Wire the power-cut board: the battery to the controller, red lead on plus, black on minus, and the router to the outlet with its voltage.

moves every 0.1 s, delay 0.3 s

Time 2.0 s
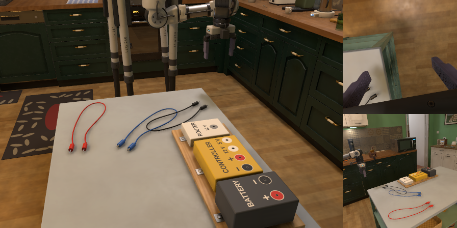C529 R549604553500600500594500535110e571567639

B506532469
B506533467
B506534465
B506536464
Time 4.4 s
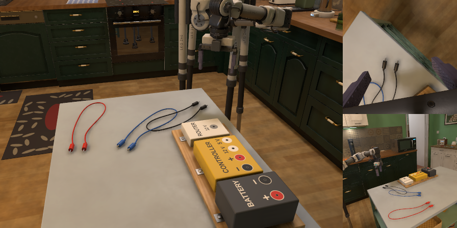C529 R540604512500600500593500464110e613567562

B509546454
B509546454
B509546454
B509546454
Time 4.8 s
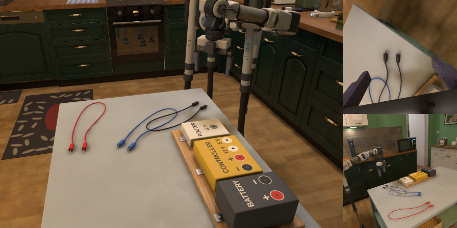C529 R535604505500600500587500451110e614567545

B508546454
B508545455
B508544456
B509543457
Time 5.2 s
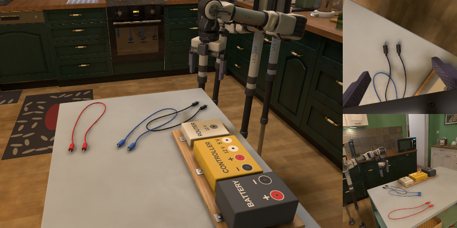C529 R529604499500600500580500440110e613567528

B508543457
B508542458
B508541459
B508540460
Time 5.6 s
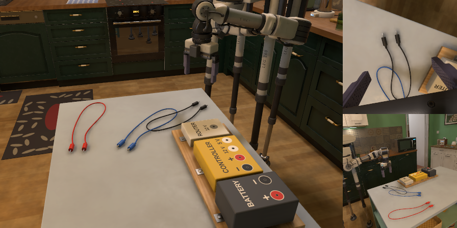C529 R522604494500600500570500429110e609567512

B507539461
B507539462
B507538463
B506536464
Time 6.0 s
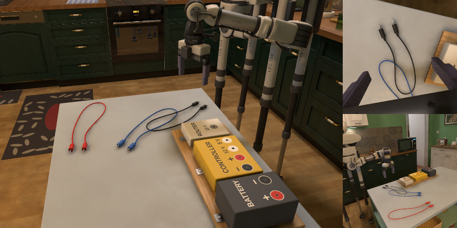C529 R516604491500600500562500422110e604567498

B506534465
B506533466
B506533468
B505531469
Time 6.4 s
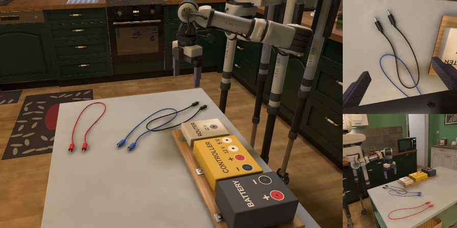C529 R509604488500600500552500415110e599567485

B505530471
B505528472
B505527473
B504525475
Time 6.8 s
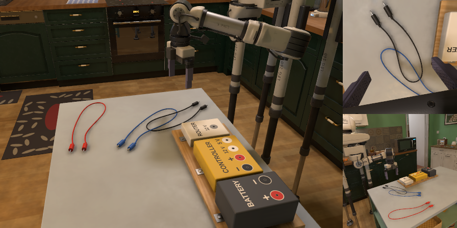C529 R505604487500600500545500411110e593567475

B504523477
B504522478
B504520480
B503519482
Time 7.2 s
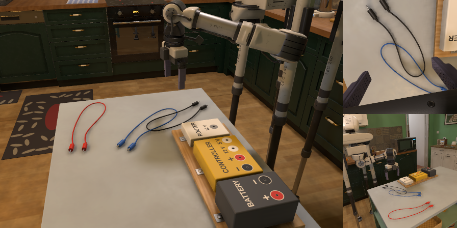C529 R500604486500600500537500407110e587567468

B502517483
B502515484
B502513487
B502512489
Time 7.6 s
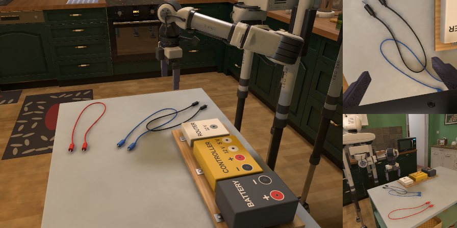C529 R497604485500600500532500405110e582567462

B502510490
B502508492
B501506494
B500505495
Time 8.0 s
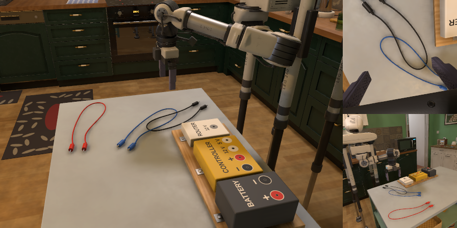C529 R495604485500600500529500404110e579567459

hold
hold
hold
R497500498499498500500e501495500
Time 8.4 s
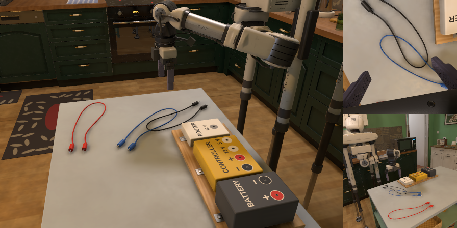C529 R494604485500600500528500404110e578567458

R492501494499495501490e498486502
R484503488498491502500e495476504
R476504483496486503481e490477504
R472504479495483503500
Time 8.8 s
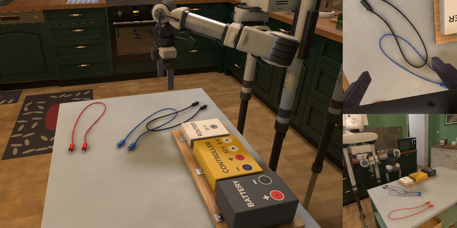C529 R492604484499600499531500405110e578564458

R470505478495483503478
R470505477494482504500
R470504477494482504491
R470504477495482504500
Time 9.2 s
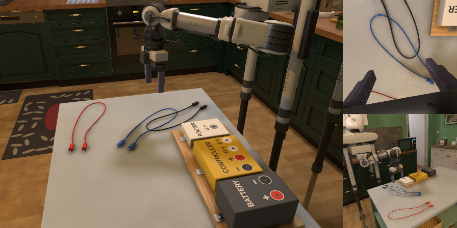C529 R479606475496600492555495416081e571557460

R470504477495482504491
R470505478494482504500
R470505478494482504491
R470504478494482504500
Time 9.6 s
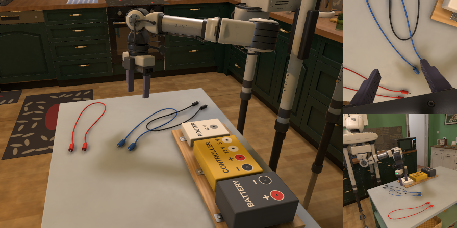C529 R467608465495598483576493435063e561556461

R470504477494482504492
R471504477495482504500
R471505478495482504490
R471505478494482503500
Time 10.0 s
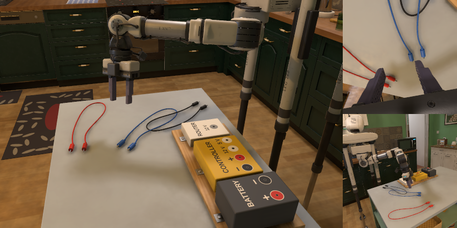C529 R454610455496596473591492458046e549556464

R470505478494483503492
R471505478494483504500
R473507479495482504496
R478512484495483504500
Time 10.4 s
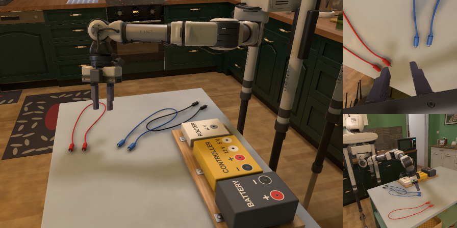C529 R441612445500594465599494484028e534558471

R485517489495486503500
R493516493496490502500
R498511497498494501500
R499506500
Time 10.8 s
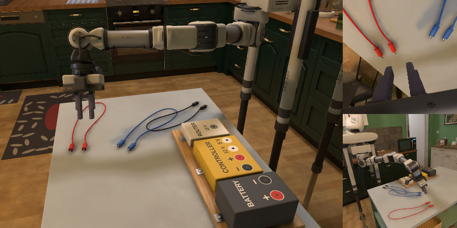C529 R433617439504591459600499508024e521563479

hold
R500500500
hold
R500500500
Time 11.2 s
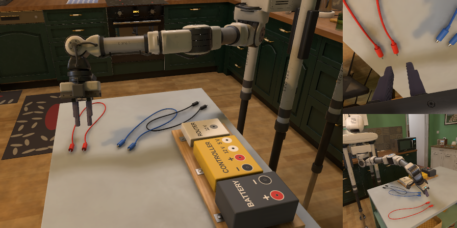C529 R433619438505591458599500511024e519565480

R500504499
R499510499
R498519497501500500500
R497525497502500501500
R497527497
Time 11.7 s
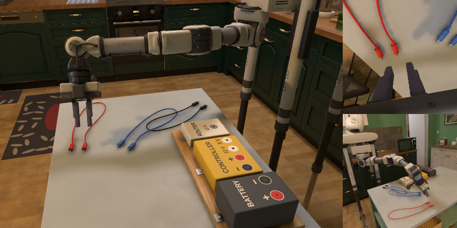C529 R433621438505591458599500511024e519566480

R497524498501500500500
R498520499
R499516499
R501511500
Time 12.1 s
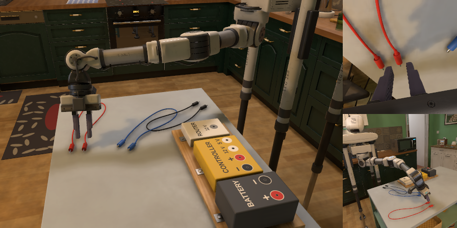C529 R431633437505592460599500511024e517572481

R500506500
hold
R500501500
hold
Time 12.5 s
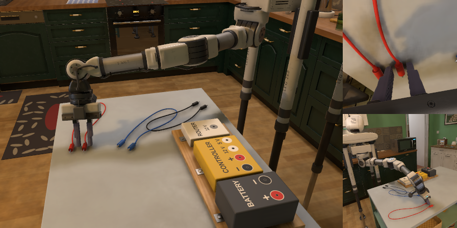C529 R431637437505592460599500511024e516574481

R500500500500500500476
hold
hold
hold
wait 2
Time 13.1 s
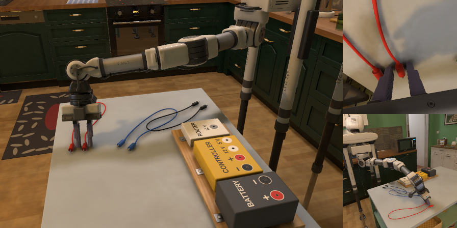C529 R431637437505592460599500511018e516574481

R500498500
R500494500
R500485500501499501500
R501476500502498503500
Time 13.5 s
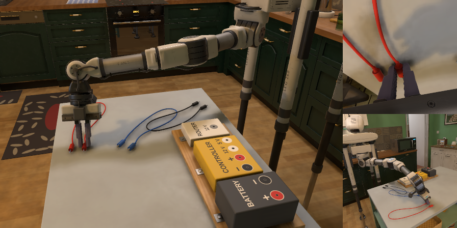C529 R431637437505592460599500511013e516574481

R501468500504495506500
R502464501506491509500
R501461502508490511500
R501461501508490511500
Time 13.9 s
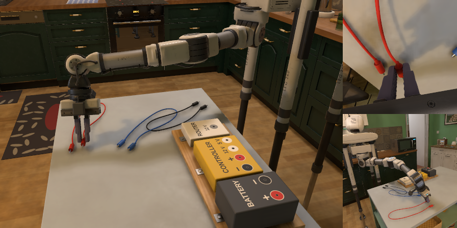C529 R431630437503593462599503513013e519569479

R501460500508489511500
R501461501508489511500
R501461501508489511500
R501460501508490511500
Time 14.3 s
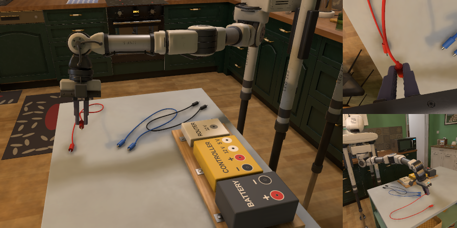C529 R432613437493596472594516529013e525562476

R501460500508490511500
R500460500507489511500
R500467500506491510500
R500476500505494507500
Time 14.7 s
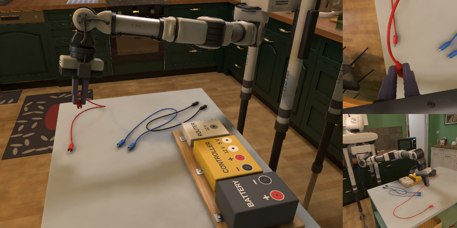C529 R432596438480596482585526546013e530556474

R500487500503496504500e503501498
Re501502499
R500500500
hold
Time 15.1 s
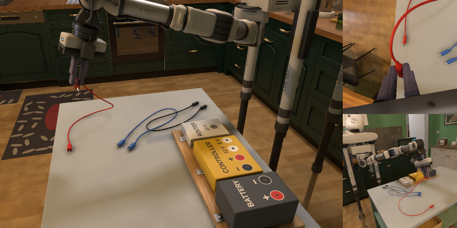C529 R432582438470594487574532559013e533553473

hold
hold
B498499500
B490493500
